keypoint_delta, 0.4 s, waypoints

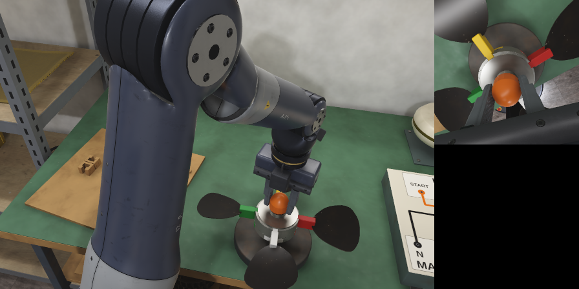R 137 560 481, -1 100 -1, 88 1 -48, 37. Base. Camera 692, 1 65 76, 100 -2 0

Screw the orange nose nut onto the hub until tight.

R500500500488501507514501492 B500500500
